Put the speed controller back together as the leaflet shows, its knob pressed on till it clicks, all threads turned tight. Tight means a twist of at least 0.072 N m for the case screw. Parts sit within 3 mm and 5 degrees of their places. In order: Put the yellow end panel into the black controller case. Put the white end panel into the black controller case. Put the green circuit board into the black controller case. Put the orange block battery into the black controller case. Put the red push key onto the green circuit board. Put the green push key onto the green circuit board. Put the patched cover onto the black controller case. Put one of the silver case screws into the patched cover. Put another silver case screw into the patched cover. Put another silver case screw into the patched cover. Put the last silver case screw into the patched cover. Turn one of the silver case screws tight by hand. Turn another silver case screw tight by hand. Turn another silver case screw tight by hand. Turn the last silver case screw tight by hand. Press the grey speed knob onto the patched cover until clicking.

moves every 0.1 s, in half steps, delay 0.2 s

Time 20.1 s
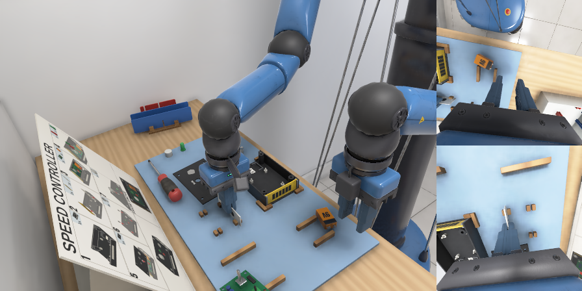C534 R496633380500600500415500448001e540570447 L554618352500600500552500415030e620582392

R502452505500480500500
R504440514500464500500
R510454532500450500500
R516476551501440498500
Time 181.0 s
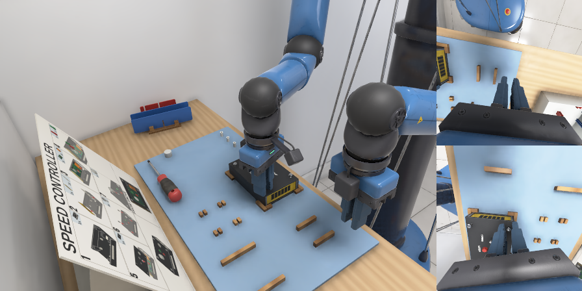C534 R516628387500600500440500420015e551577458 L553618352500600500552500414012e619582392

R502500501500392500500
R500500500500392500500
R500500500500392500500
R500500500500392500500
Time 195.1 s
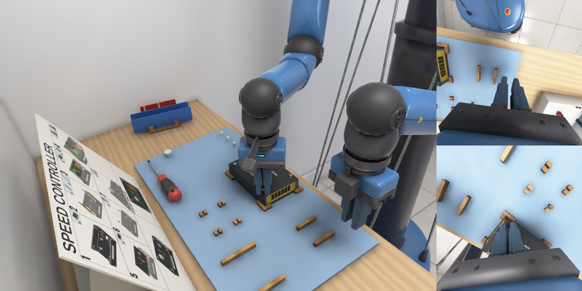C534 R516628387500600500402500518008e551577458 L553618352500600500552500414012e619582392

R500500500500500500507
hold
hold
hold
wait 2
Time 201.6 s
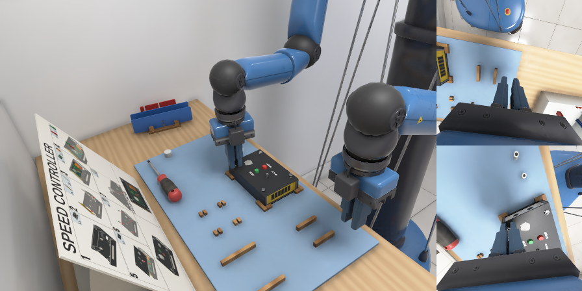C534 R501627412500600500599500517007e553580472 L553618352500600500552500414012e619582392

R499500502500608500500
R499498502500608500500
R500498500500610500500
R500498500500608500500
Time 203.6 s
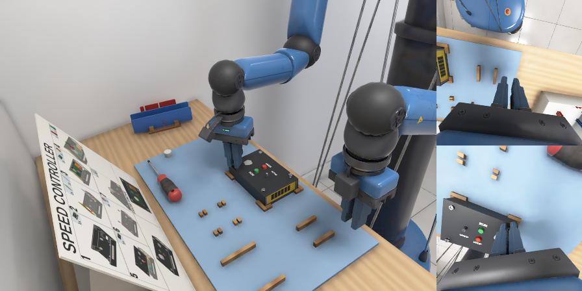C534 R501627412500600500410500543007e553580472 L553618352500600500552500414012e619582392

hold
hold
hold
R500498500500500500507
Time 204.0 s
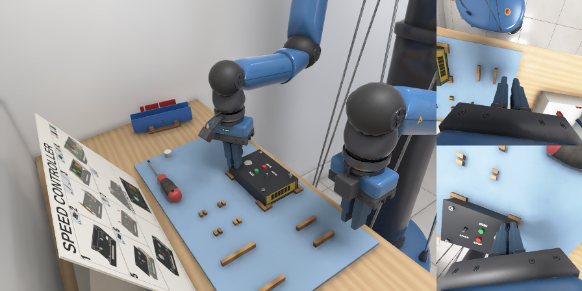C534 R501628412501600500410501544007e553580472 L553618352500600500552500414012e619582392

hold
hold
hold
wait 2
R500500500500488500500
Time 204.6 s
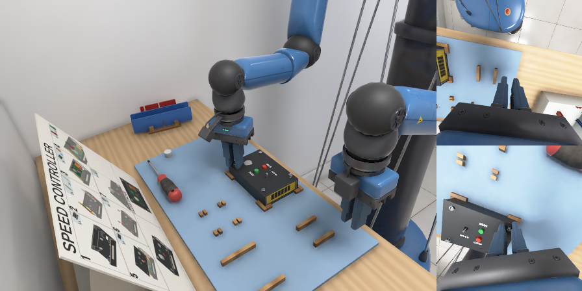C534 R501627412500600500410501544014e553580472 L553618352500600500552500414012e619582392

R500500500500462500500
R499498502500436500500
R499498502500412500500
R500500500500396500500
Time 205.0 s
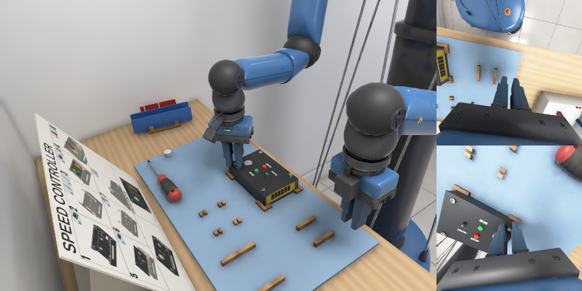C534 R501627412501600500403501525014e552580471 L553618352500600500552500414012e619582392

R500500500500392500500
R500500500500392500500
R500500500500392500500
R500500500500392500500
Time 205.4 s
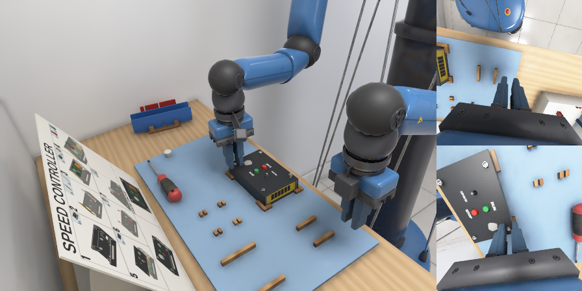C534 R501627412500600500414500449014e552580471 L553618352500600500552500414012e619582392

R500498500500392500500
R502498501500392500500
R502500501500392500500
R500500500500392500500
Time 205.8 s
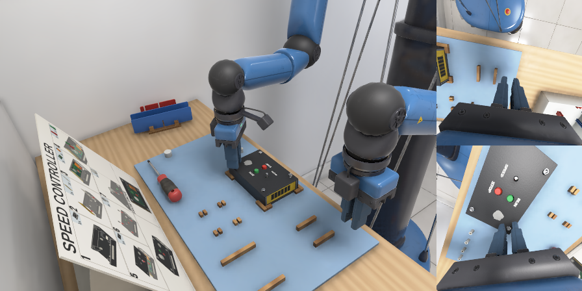C534 R501627412500600500479500402014e552580471 L553618352500600500552500414012e619582392

R500500500500392500500
R500500500500392500500
R500500500500392500500
R500498500500392500500
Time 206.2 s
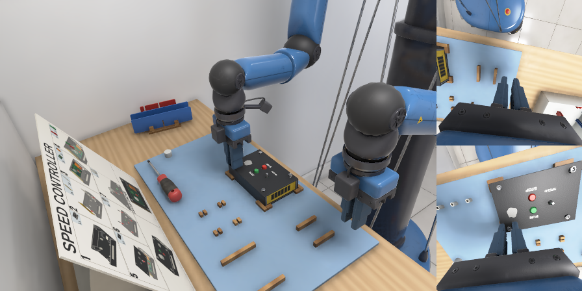C534 R501627412500600500558500418014e553580472 L553618352500600500552500414012e619582392

R500498500500392500500
R500500500500392500500
R500500500500392500500
R500500500500392500500
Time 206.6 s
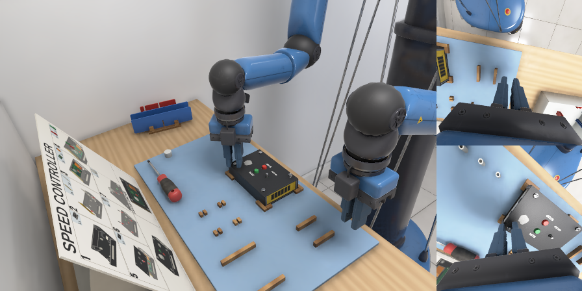C534 R501627412500600500599500488014e553580472 L553618352500600500552500414012e619582392

R500500500500392500500
R500500500500392500500
R500498500500392500500
R500498500500392500500
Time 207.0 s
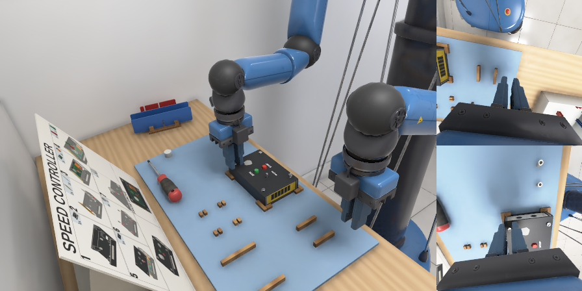C534 R501627412500600500576500565014e553580472 L553618352500600500552500414012e619582392

R500500500500392500500
R500500500500398500500
R500500500500414500500
R502500501500438500500
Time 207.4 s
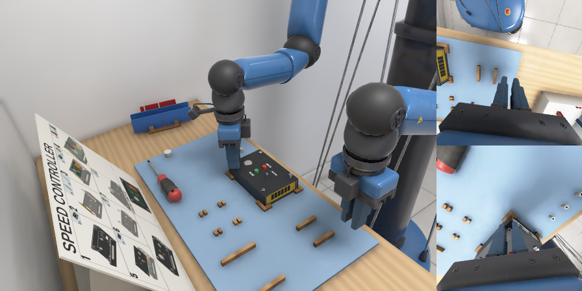C534 R501627412500600500504500600014e552580471 L553618352500600500552500414012e619582392

R502500501499470502500
hold
R500498500500500500500
hold
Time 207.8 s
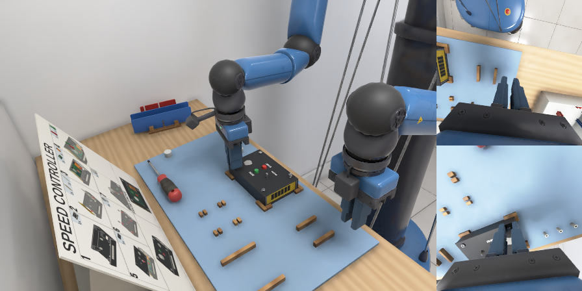C534 R501627412500600500467500594014e553580472 L553618352500600500552500414012e619582392

hold
R500500500500500500491
hold
hold
hold
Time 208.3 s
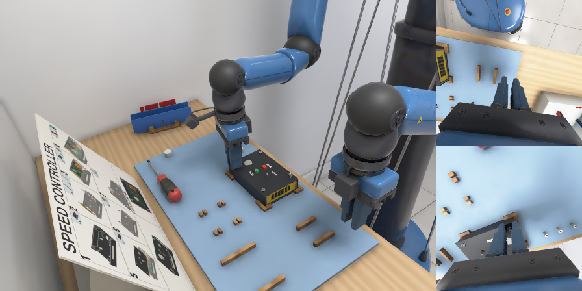C534 R501627412500600500467500594014e553580472 L553618352500600500552500414012e619582392

R500500500500512500500
R500500500500538500497
R500500500500564500500
R500500500500588500500
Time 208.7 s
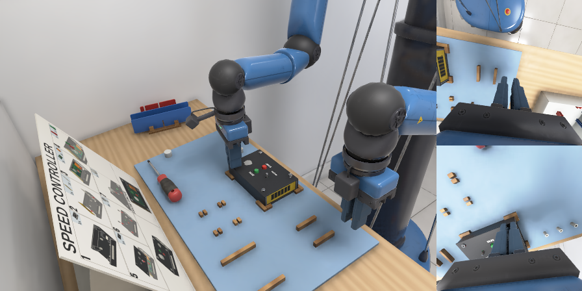C534 R501627412500600500468500595007e553580472 L553618352500600500552500414012e619582392

R500500500500602500500
R500500500500608500500
R500500500500608500500
R500500500500608500500
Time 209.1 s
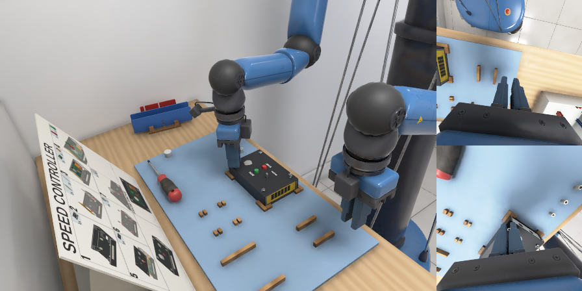C534 R501627412500600500532500595007e553580472 L553618352500600500552500414012e619582392

R500500500500608500500
R498500499500608500500
R499500497500608500500
R499500497499610502500
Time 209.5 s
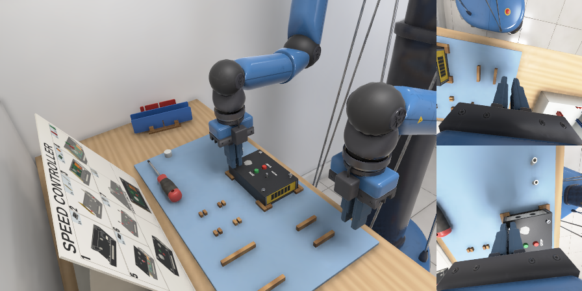C534 R501627412500600500591500540007e553580472 L553618352500600500552500414012e619582392

R498500499499610502500
R498500499500608500500
R498500499500608500500
R496500498500608500500
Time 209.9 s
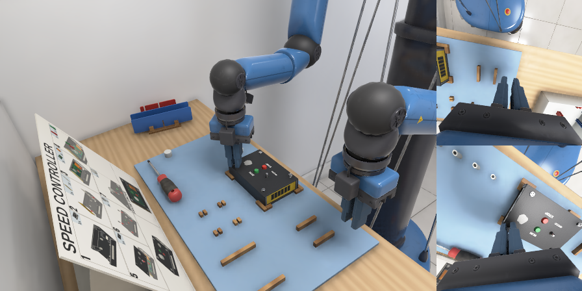C534 R501627412500600500595500469007e553580472 L553618352500600500552500414012e619582392

R496500498500608500500
R496500498499608502500
R496500500499608502500
R497500501499608502500
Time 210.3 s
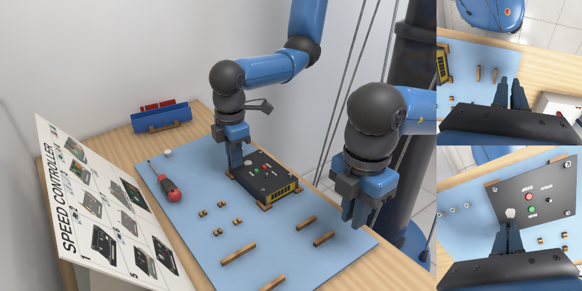C534 R501627412501600501531500405007e552580471 L554618352500600500552500414012e619582392

R497500501499608502500
R497500501500608500500
R497500501500608500500
R497502501502608501500
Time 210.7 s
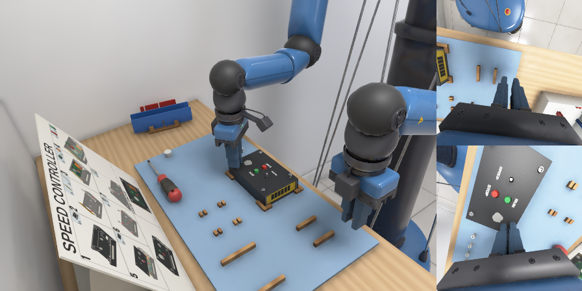C534 R501627412500600500451500413007e553580472 L554618352500600500552500414012e619582392

R497502501502608501500
R497502501500608500500
R499502502499602502500
R499502502501586503500
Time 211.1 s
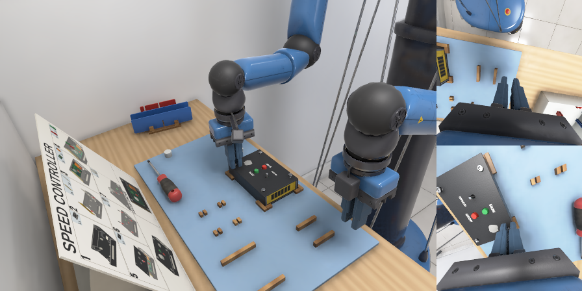C534 R501627412501600500406501467007e552580471 L554618352500600500552500414012e619582392

R499502502502562501500
R499502502500530500500
hold
hold
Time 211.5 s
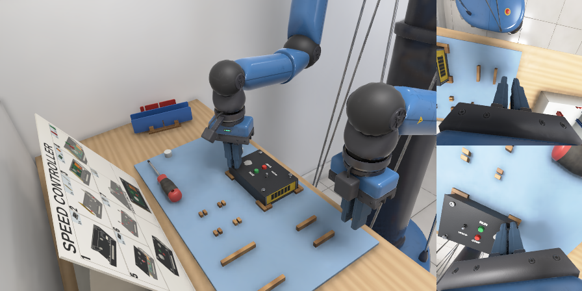C534 R501627412500600500408500540007e553580471 L553618352500600500552500414012e619582392

R499502502500500500508
hold
hold
hold
R500500500500488500500
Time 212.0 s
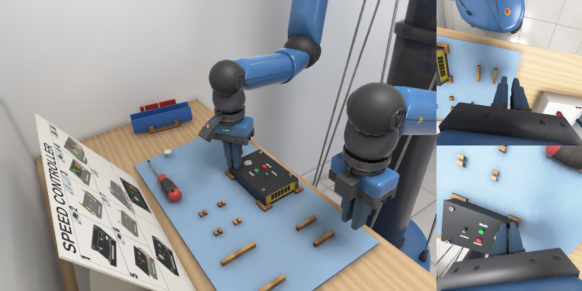C534 R501627412500600500410500544007e553580472 L553618352500600500552500414012e619582392

R500498500500462500500
R500498500500434500500
R500498500500412500500
R500500500500398500500
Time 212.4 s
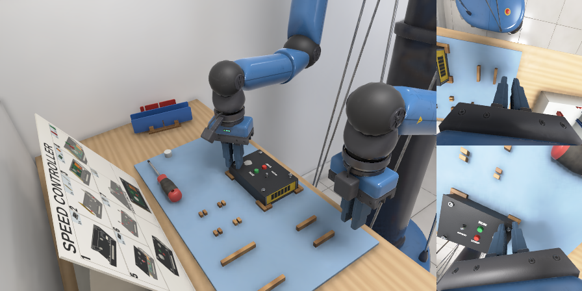C534 R501628412500600500405500532015e553580472 L553618352500600500552500414012e619582392

R500500500500392500500
R500498500500392500500
R500498500500392500500
R500500500500392500500
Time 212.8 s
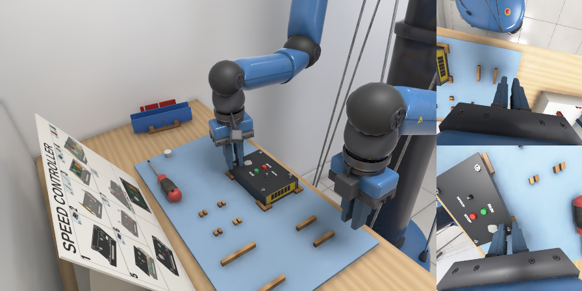C534 R501628412500600500409500459015e553580472 L553618352500600500552500414012e619582392

R502500501500392500500
R500500500500392500500
R500500500500392500500
R500498500500392500500
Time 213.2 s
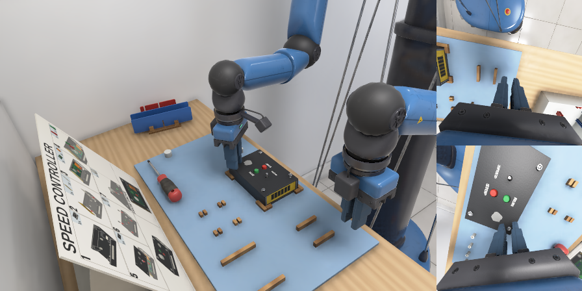C534 R501628412500600500469500405015e553580472 L553618352500600500552500414012e619582392

R500498500500390500500
R500500500500390500500
R500500500500392500500
R500500500500394500500
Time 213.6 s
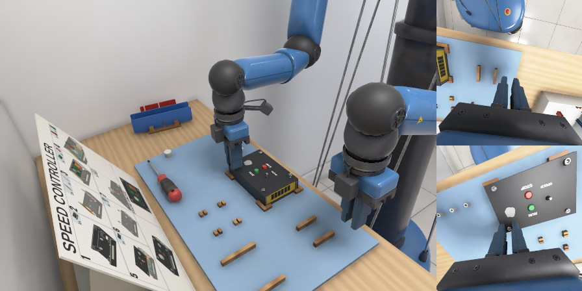C534 R501627412500600500549500413015e553580472 L553618352500600500552500414012e619582392

R500498500500392500500
R502498501500392500500
R502500501500392500500
R500500500500392500500
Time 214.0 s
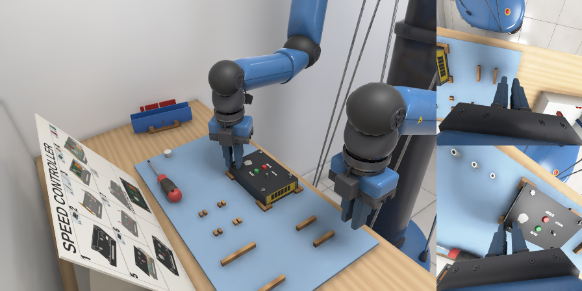C534 R501627412500600500598500478015e552580471 L553618352500600500552500414012e619582392

R500500500499392502500
R500500500499392502500
R500500500500392500500
R500498500500392500500
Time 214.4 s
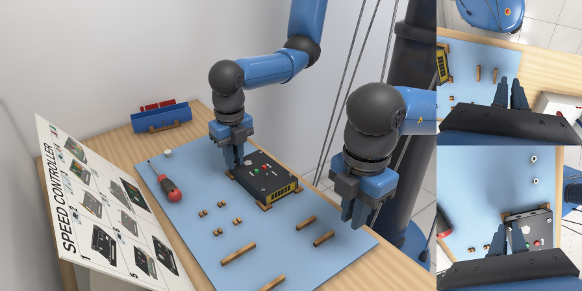C534 R501627412500600500582500557015e553580472 L553618352500600500552500414012e619582392

R500498500500392500500
R500500500500398500500
R500500500500414500500
R500500500500438500500
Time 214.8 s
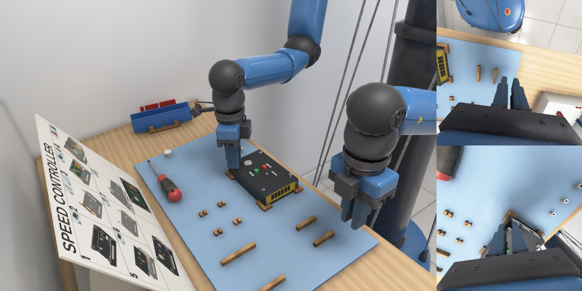C534 R501627412500600500514500599015e553580472 L553618352500600500552500414012e619582392

R500498500500470500500
hold
hold
R502500501500500500491
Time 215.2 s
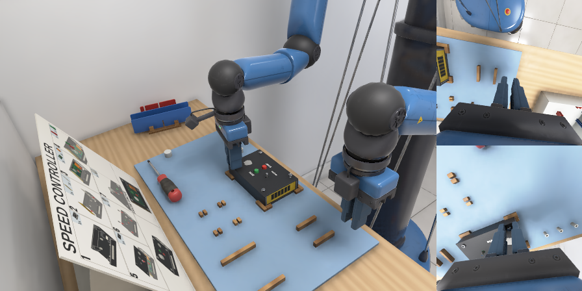C534 R501627412500600500467500594015e552580471 L553618352500600500552500414012e619582392

hold
hold
hold
R500500500500502500500
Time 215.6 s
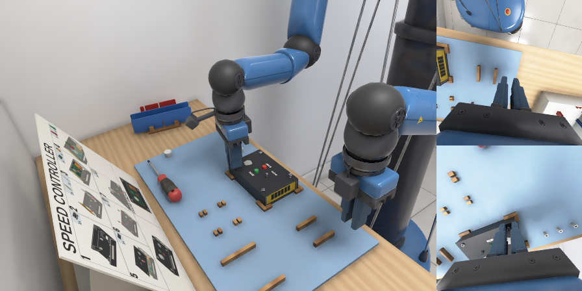C534 R501627412500600500467500594008e553580472 L553618352500600500552500414012e619582392

R500500500500524500500
R500500500500552500497
R500500500500578500500
R500500500500598500500
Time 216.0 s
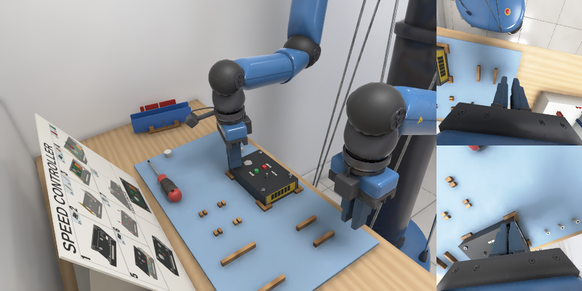C534 R501627412500600500479500598007e553580472 L553618352500600500552500414012e619582392

R500500500500606500500
R500500500500608500500
R500500500500608500500
R498500499502608501500
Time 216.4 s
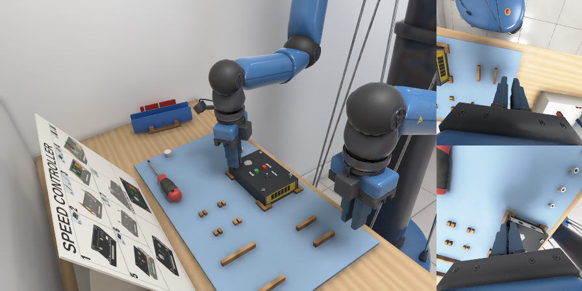C534 R501627412500600500551500586007e553580472 L553618352500600500552500414012e619582392

R498500499502608501500
R498500499500608500500
R498500499500608500500
R498500499499608502500
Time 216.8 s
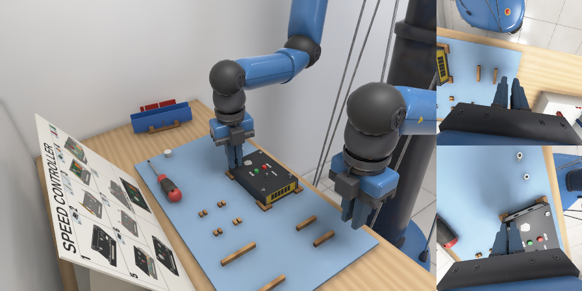C534 R501627412500600501595500531007e553580471 L554618352500600500552500414012e619582392

R498500499499608502500
R498500499500608500500
R498500499500608500500
R498500499499608502500
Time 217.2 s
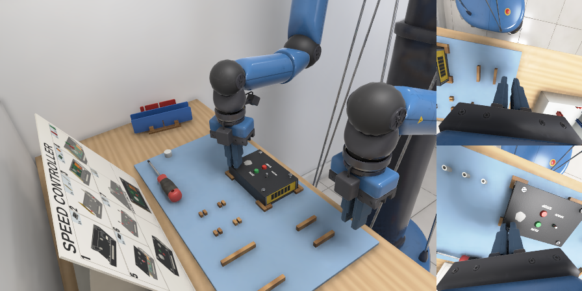C534 R501627412500600500581500442007e553580472 L554618352500600500552500414012e619582392

R498500499499608502500
R498500499500608500500
R497500501500608500500
R497500501499608502500
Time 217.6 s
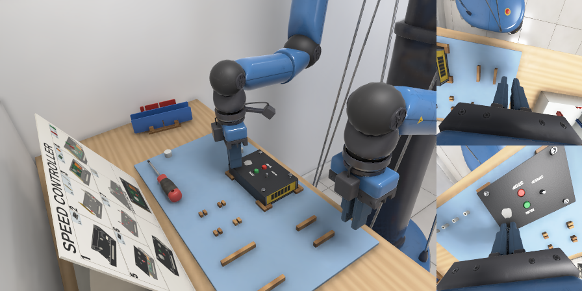C534 R501627412500600501512501401007e553580472 L553618352500600500552500414012e619582392

R497500501499608502500
R497500501500608500500
R497500501500608500500
R497500501500610500500
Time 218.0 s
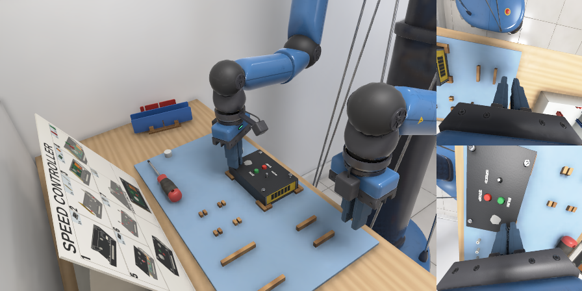C534 R501627412500600500435500424007e553580472 L554618352500600500552500414012e619582392

R497500501499608502500
R497500501501606503500
R497500501502594501500
R499500502500576500500
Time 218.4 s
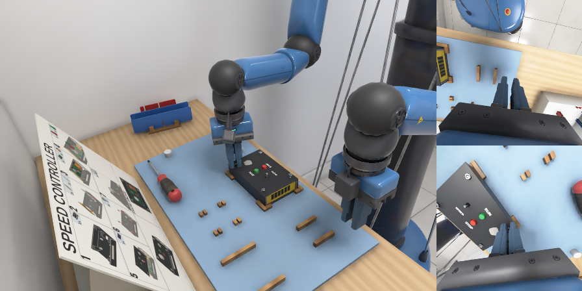C534 R501627412500600500400500497007e553580472 L553618352500600500552500414012e619582392

R499500502500546500500
R499500502500516500500
hold
hold
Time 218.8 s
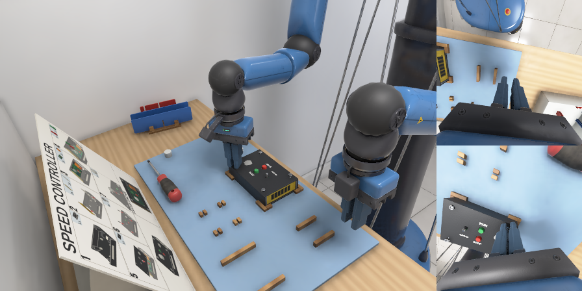C534 R501627412501600500410501543007e553580472 L553618352500600500552500414012e619582392

R499500502502500501508
hold
hold
hold
R500500500500488500500
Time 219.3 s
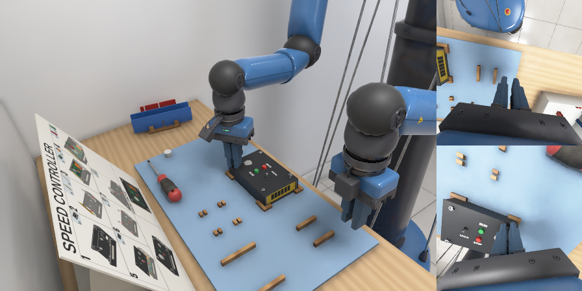C534 R501627412500600500410500544007e552580471 L553618352500600500552500414012e619582392

R501500498500462500500
R501500498500436500500
R500500500500412500500
R500500500500398500500
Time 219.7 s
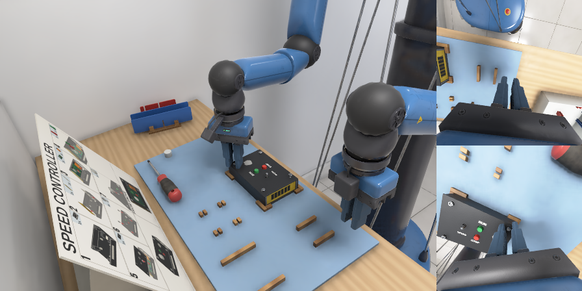C534 R501628412500600500405500531015e552580471 L553618352500600500552500414012e619582392

R500500500500392500500
R500498500500392500500
R500498500500392500500
R500500500501392498500
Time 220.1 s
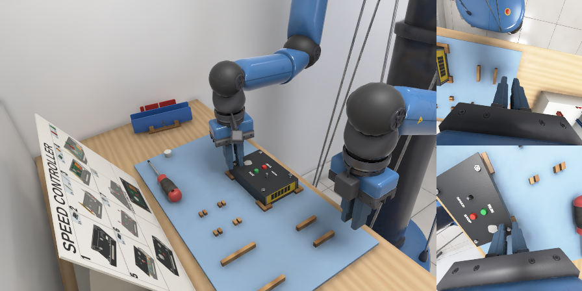C534 R501628412500600501409500459015e553580471 L553618352500600500552500414012e619582392

R500500500501392498500
R500500500500392500500
R502500501500392500500
R502500501500392500500
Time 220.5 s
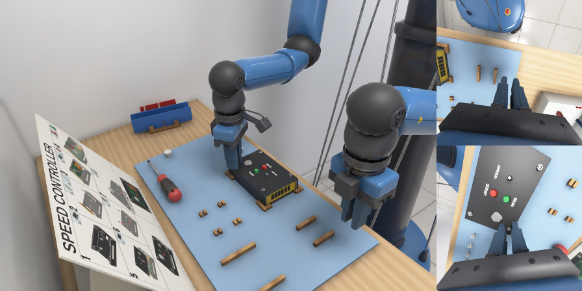C534 R501628412500600501469501405015e552580471 L553618352500600500552500414012e619582392

R500498500500392500500
R500498500500392500500
R500500500500392500500
R500500500500392500500
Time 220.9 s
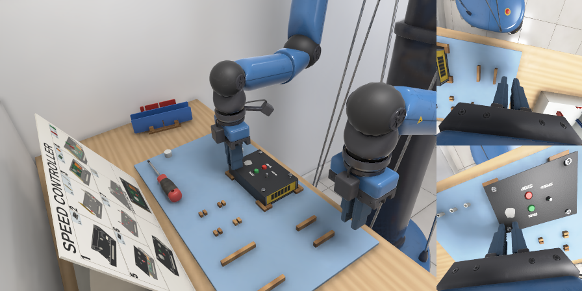C534 R501628412499600500549501413015e553580472 L553618352500600500552500414012e619582392

R500500500500392500500
R500500500500392500500
R500500500500392500500
R500498500500392500500
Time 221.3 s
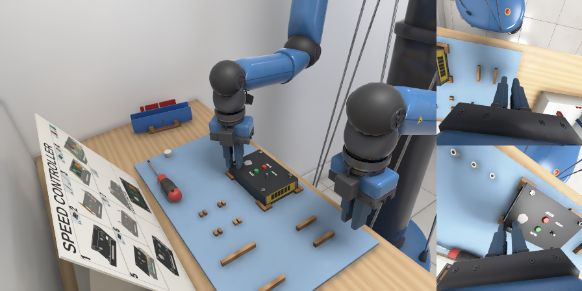C534 R501628412500600500597500478015e553580472 L553618352500600500552500414012e619582392

R500498500502392501500
R500500500502392501500
R500500500500392500500
R500500500500392500500
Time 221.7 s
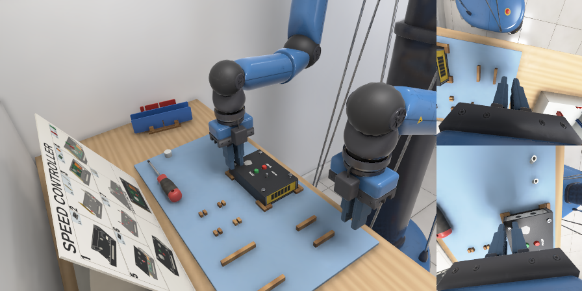C534 R501628412500600500582500557015e553580472 L553618352500600500552500414012e619582392

R500500500500392500500
R500502500500398500500
R500502500500414500500
R502502501500440500500
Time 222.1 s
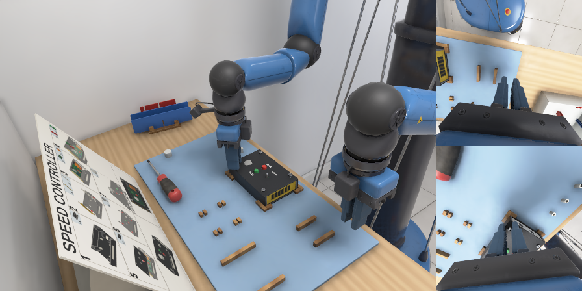C534 R501628412500600500513500599015e553580472 L553618352500600500552500414012e619582392

R500502500500470500500
R499502502
hold
hold
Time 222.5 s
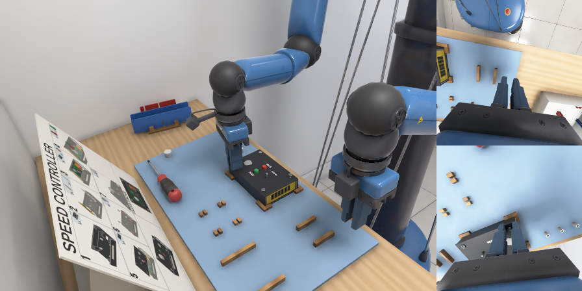C534 R501628412500600500467500594015e553580472 L554618352500600500552500414012e619582392

R499502502500500500491
hold
hold
hold
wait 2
